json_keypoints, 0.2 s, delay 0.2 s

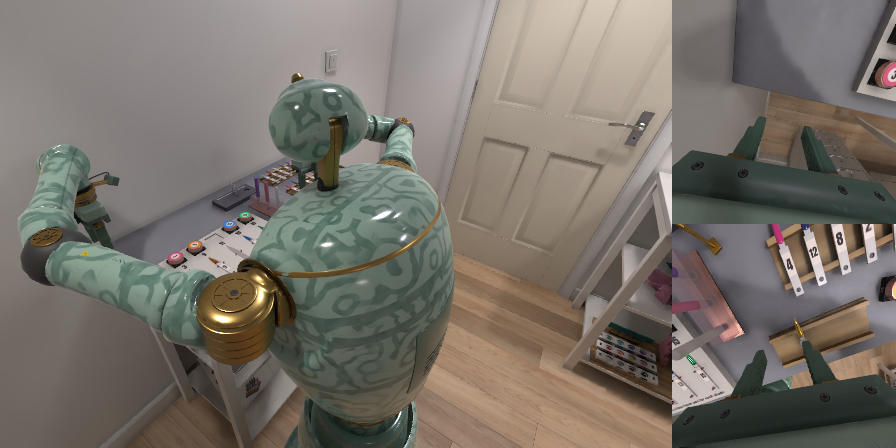R 416 -313 84, 0 1 -100, -19 -98 -1, 50. L 667 212 82, 0 0 -100, -100 1 0, 50. Base. Camera -169 420 625, 44 -68 -59, -82 -57 3
{"right": {"points": [416.6, -314.9, 203.6, 423.3, -278.9, 84.1, 409.7, -347.5, 83.1]}, "left": {"points": [666.9, 212.7, 201.7, 631.4, 212.9, 81.8, 701.6, 212.1, 81.6]}, "base": [0.0, 0.0, 0.000]}

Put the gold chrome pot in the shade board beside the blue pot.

{"right": {"points": [419.6, -417.0, 206.5, 428.4, -382.1, 86.8, 411.6, -450.0, 86.2]}, "left": {"points": [667.1, 212.9, 201.6, 631.6, 213.1, 81.7, 701.8, 212.2, 81.5]}, "base": [0.0, 0.1, 0.000]}
